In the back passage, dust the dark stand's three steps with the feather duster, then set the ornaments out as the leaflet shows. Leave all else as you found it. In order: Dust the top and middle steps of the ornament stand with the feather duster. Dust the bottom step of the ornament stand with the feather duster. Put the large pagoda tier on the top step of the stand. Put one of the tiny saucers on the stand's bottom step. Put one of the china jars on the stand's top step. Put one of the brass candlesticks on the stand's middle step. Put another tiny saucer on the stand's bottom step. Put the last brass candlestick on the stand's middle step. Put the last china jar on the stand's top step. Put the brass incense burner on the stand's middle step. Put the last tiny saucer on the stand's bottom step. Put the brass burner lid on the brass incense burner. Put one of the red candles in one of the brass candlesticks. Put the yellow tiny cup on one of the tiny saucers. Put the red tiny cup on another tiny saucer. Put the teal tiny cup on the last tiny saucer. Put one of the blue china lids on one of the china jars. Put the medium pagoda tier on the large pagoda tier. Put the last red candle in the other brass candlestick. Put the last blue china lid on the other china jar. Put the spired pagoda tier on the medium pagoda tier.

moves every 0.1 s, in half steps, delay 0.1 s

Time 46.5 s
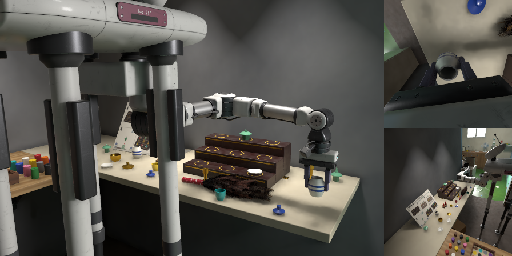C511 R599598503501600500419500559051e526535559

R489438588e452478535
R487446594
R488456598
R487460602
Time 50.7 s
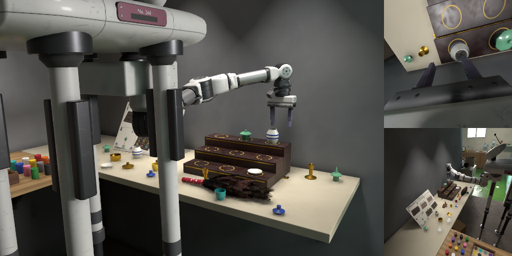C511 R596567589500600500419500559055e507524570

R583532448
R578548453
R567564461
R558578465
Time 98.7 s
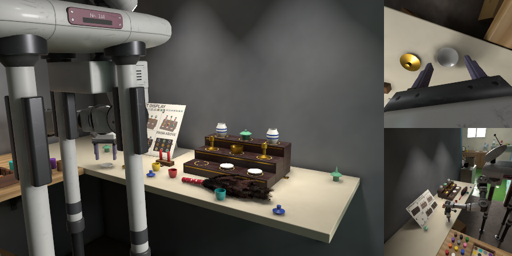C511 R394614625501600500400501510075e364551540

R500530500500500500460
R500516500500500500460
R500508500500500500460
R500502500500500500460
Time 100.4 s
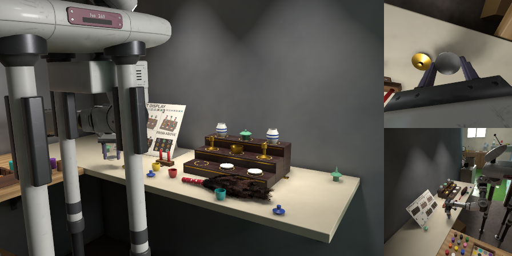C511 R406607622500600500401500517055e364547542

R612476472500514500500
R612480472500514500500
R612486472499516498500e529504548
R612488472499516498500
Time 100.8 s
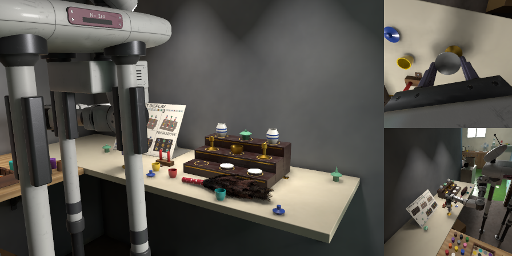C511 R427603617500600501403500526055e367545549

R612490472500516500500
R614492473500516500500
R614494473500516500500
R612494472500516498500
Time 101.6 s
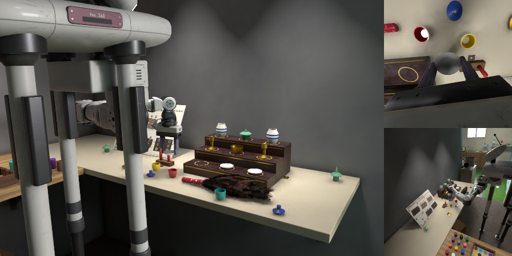C511 R478599604500600500412500548055e394545578

R612500472500514498500
R608498473500512500500
R590500477500510500500
R568500484500508500500
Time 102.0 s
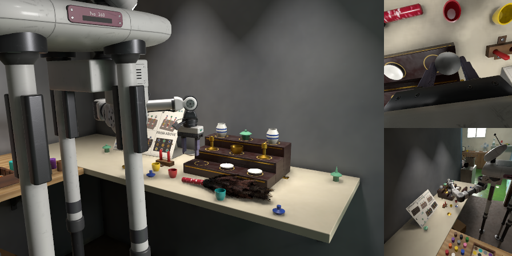C511 R501599599500600500417500556055e413544589

R535500490
hold
R500500500
hold
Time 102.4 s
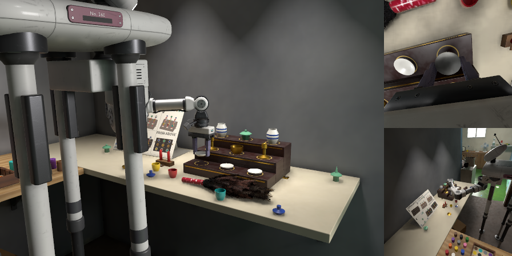C511 R508599597500600500419500559055e418544590

R500502500
R500514500
R500528500
R500534500
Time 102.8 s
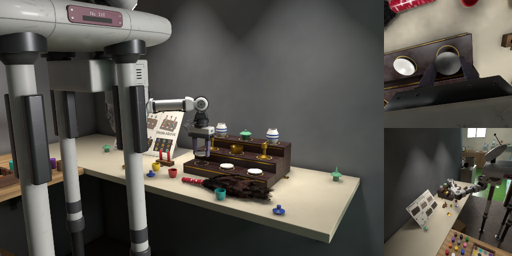C511 R508601597500600500419500559055e418545590

R500534500
R500526500500500498500
R500518500500500498514
R500510500
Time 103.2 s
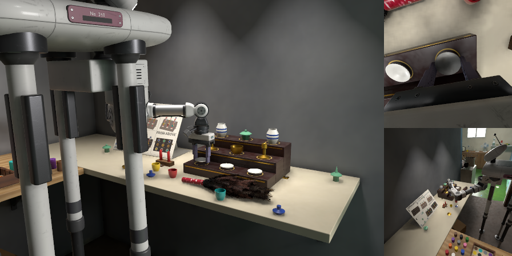C511 R508607597500600500419500559055e418548590

R500504500
hold
hold
hold
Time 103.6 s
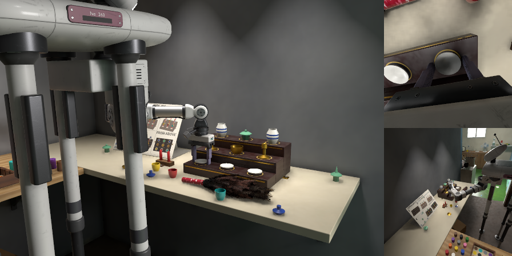C511 R508609597501600500419500559069e417548590

hold
hold
R496484501e496500499
R484468504500498500462
R453466513500494500500
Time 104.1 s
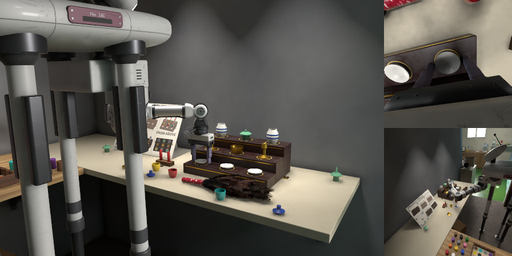C511 R507605597501600500419500558069e416548589

R422474522500492500500
R401482527498490500500
R392488529498488501500
R389492530500486502500e414496448
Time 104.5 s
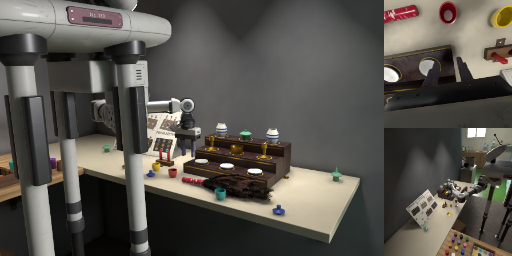C511 R487601602501600500415501552031e399545581

R389494530500486502500e415504442
R389496530500486500500
R389500530500486500500
R388504530500486502500
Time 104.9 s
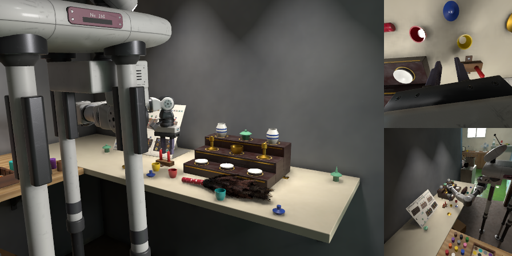C511 R467600608501600500410501544031e386545572

R388504530500486502500
R389506530500488500500
R389508530500488500500
R389512530500488502500e464506448
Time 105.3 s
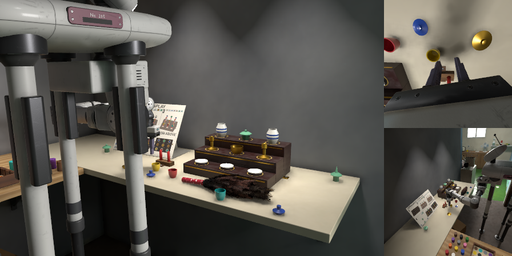C511 R440601615501600500406501534031e372545555

R394516529500488502500e470510453
R414520524500490500500e480514464
R438522516502494500500
R469516509
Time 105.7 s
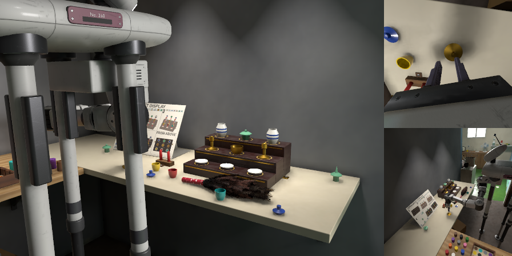C511 R422605620501600500404501528031e367547547

hold
hold
R500498500
hold
hold
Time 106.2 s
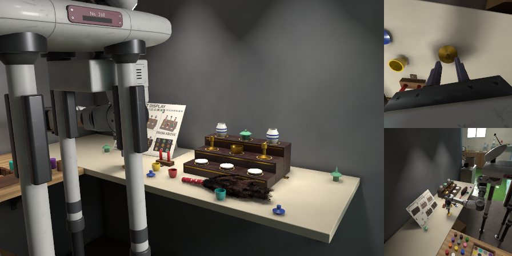C511 R420606620501600500404501528031e367547547

R500522500
R500544500
R500550500
R502538500500500500469
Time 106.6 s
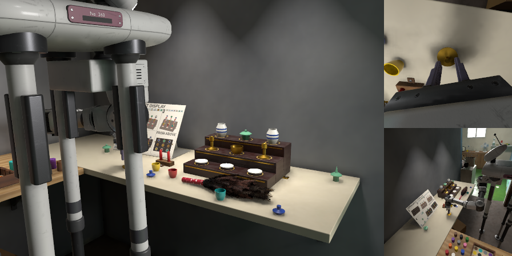C511 R420613620501600500404501527031e367551547

R500522500
R500510500
hold
hold
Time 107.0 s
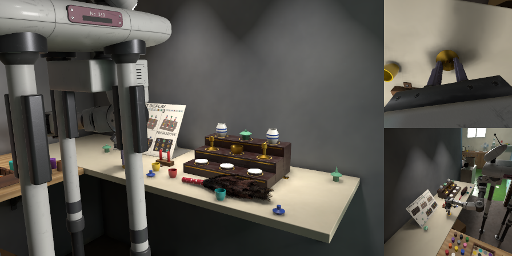C511 R420616620501600500404500527020e367552547

hold
hold
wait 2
R504474499
R513446497500502500500
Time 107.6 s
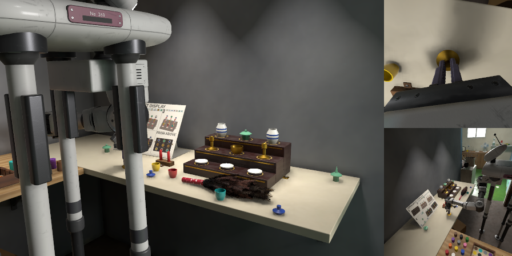C511 R420616620501600500404501527013e367552547

R537426493500504500500
R559420488498506500500
R580426485498506500500e523472541
R591436483500506500500
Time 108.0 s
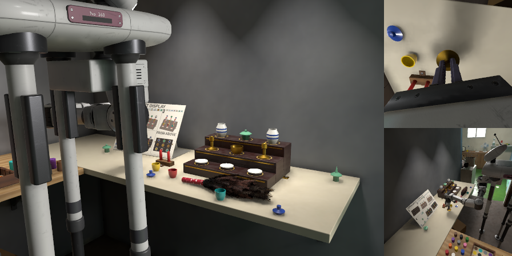C511 R432599618501600500405501531013e369544552

R597446483500508500500
R599450481500508500500
R604456480500508500500
R604460480500508500500
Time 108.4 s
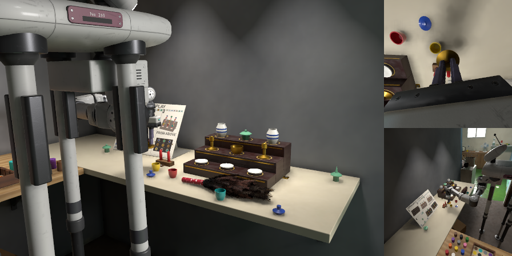C511 R453588614500600500407500536013e378538564

R606464481500510500500
R606468479500510498500
R608470479500508498500
R608472479500508500500
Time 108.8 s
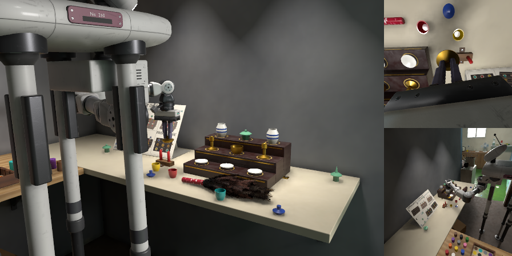C511 R476581610500600500409500542013e392533577

R608474479500510500500
R608478479500510498500
R608480479500508498500
R610482480500508500500
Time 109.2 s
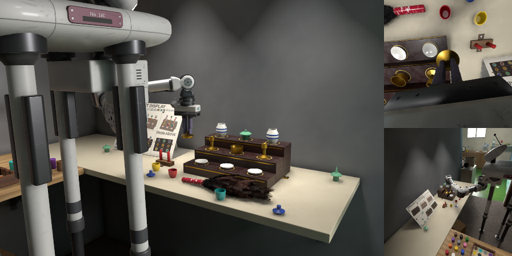C511 R499576606500600500412500548013e411529587

R610484480500508500500
R611488478500508500500
R611492478500508498500
R611498478500508498500
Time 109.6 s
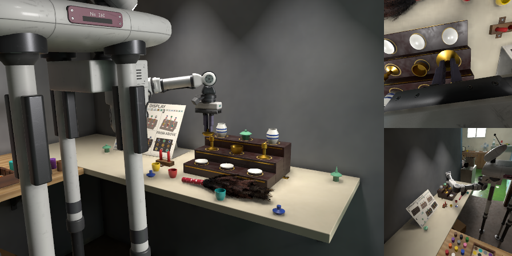C511 R522573601500600500416500554013e433526593

R610504480500508498500
R606512479500506500500
R584520484500506500500
R556524489
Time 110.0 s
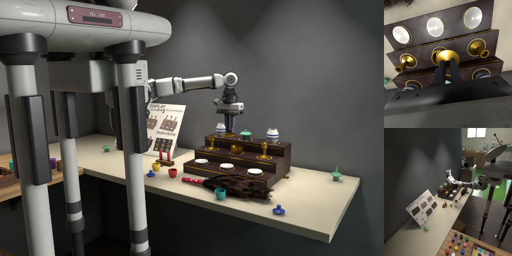C511 R544576597500600499418500558013e454526593

R528516497
R509506498
hold
hold
R500518500
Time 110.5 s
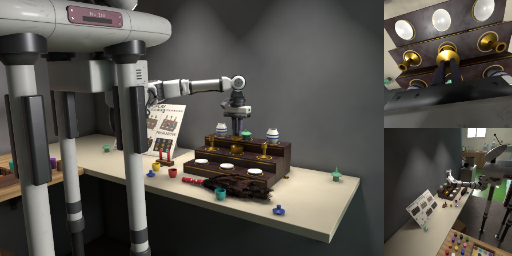C511 R547578596500600499419500558013e457528593

R500534498
R500538498
R500530500502502499500
R498524500
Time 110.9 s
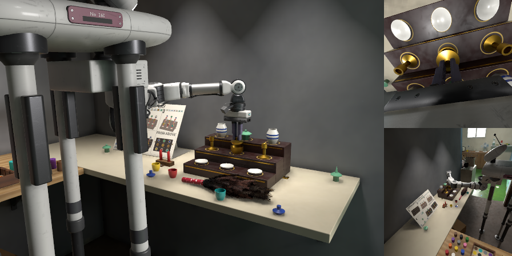C511 R548583596500600499419501558013e457530594

R498518500500500500500
R500510500
hold
hold
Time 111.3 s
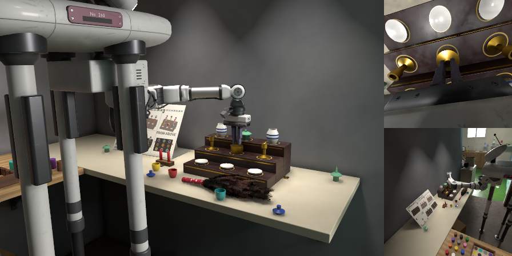C511 R547587596501600500419501558013e457532594

R500502498500500500514
hold
R500500500
hold
hold
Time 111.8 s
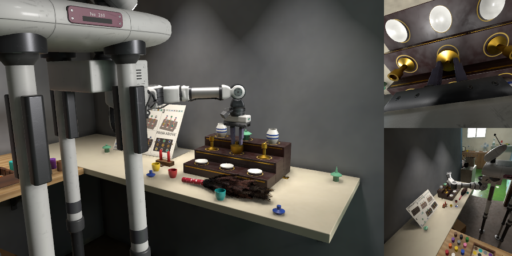C511 R548588596501600500419501558027e457532594

hold
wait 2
R496476501
R486454505500500500505
R459448517
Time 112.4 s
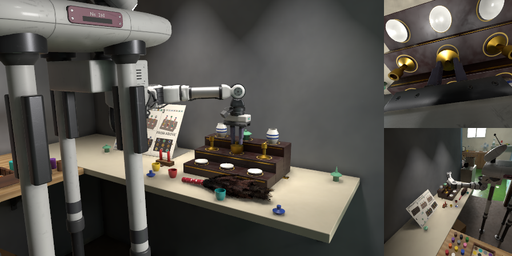C511 R547586596500600500419500558027e457531594

R429458530
R406472538
R397488540e406502497
R397500540e405512493
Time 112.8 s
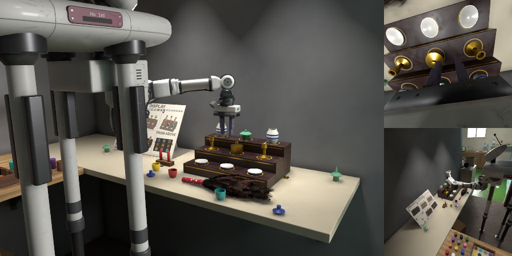C511 R531576603501600500419501558032e438527594

R397506540
R395512540
R395516540
R397522540
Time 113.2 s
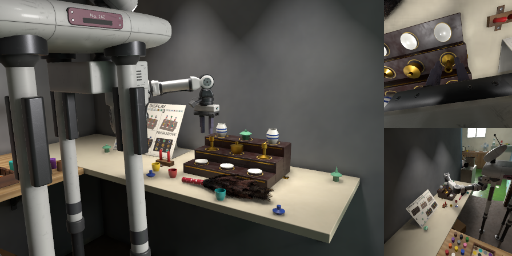C511 R509578611501600500419501558032e419530590

R399526541
R400530539
R402534539
R404542538500500502500
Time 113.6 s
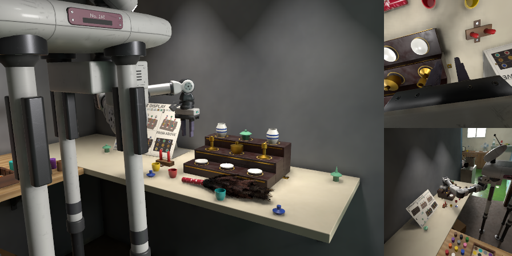C511 R490583618501600500419501558032e406533585

R411548536
R432548526
R456540518
R479524509
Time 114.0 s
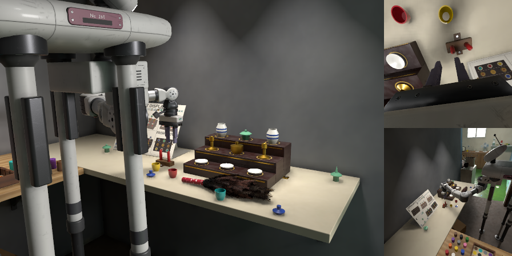C511 R471593626500600500419501559032e394539578

R493508502
hold
hold
R500518500
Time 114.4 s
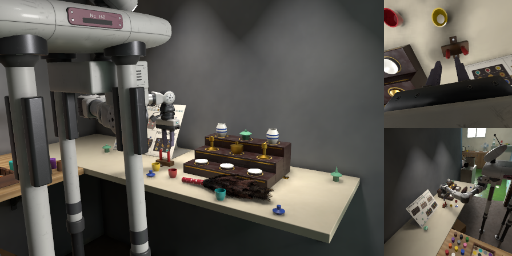C511 R469595626500600500419500558032e393539578

R498536500
R498548500
R500550500
R500544498e499528498
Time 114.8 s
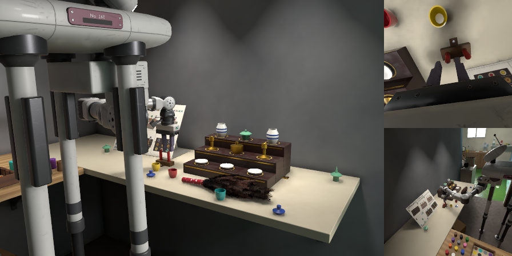C511 R469604626500600500419500558032e393544577

R500532498500500500468e499522498
R500516500e502512500
R500506502
hold
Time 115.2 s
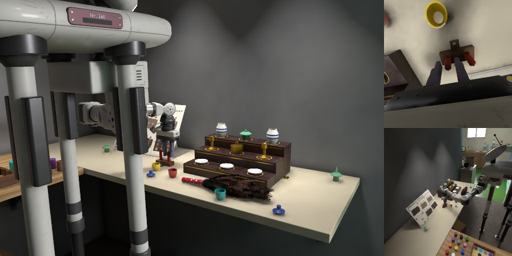C511 R469609626500600500419500558016e393547577

R500500500
hold
hold
R500488500
R500476500
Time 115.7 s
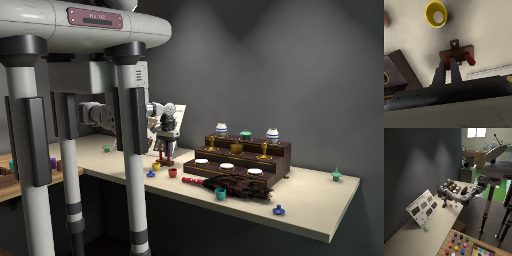C511 R469608626500600500419500558012e393546577

R500468500
R500462500
R504442499
R513422497
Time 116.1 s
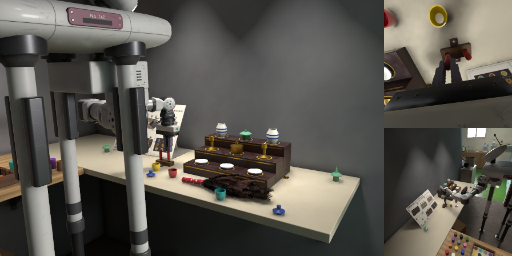C511 R469599626500600500419500558012e393542578

R531410493
R546410491
R561418486
R574428483
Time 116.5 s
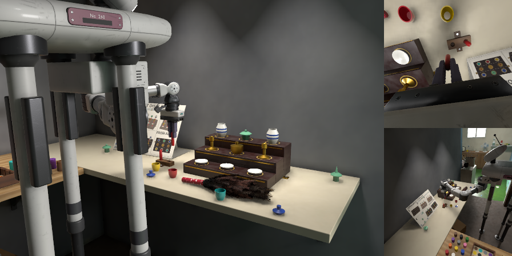C511 R478581624500600500419500558012e399532581

R585440482
R592450479
R594460478
R598468479
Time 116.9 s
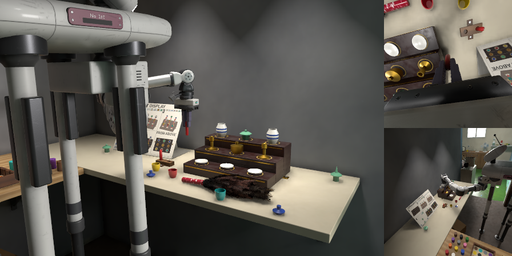C511 R497569620500600500419500558012e414525588

R600476478500500498500
R598482479
R580488483
R559494486
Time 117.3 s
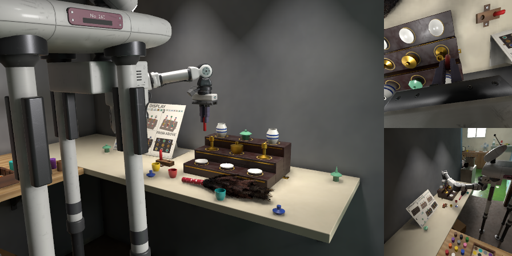C511 R515565616500600500419500559012e427522591

R531498493
hold
hold
hold
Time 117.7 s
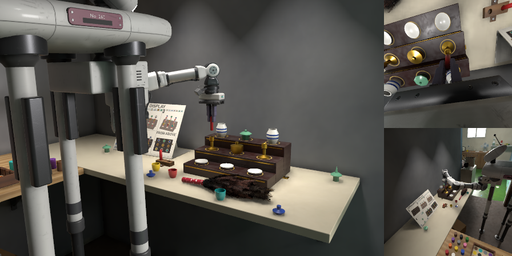C511 R521565615501600500419501558012e434522592

R500522498
R500542498
R500544500
R500534500
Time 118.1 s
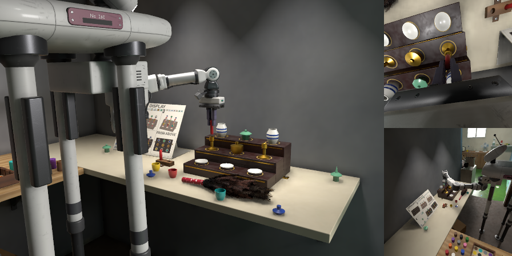C511 R521572615500600500419501558012e434525593

R500526498
R500524500
R500528500
R500530500
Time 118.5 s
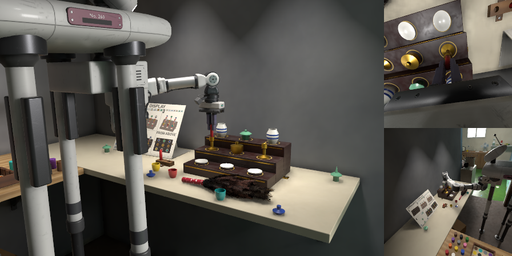C511 R521575615501600500419501558012e433526593

R500522500
hold
hold
R500510500500502502514
R500502500
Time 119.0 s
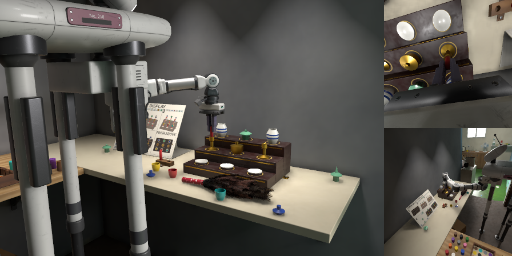C511 R521576615501600500419500559012e433527593

R500500500
hold
hold
hold
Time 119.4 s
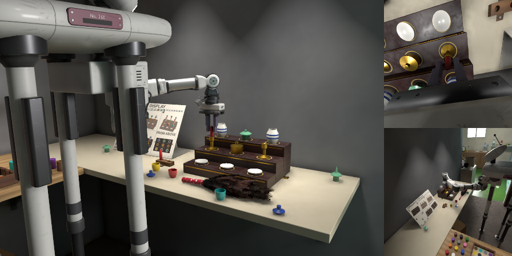C511 R521577615500600500419500559026e434527593

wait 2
R500474500
R496450499500498500531
R484442498
R466452496
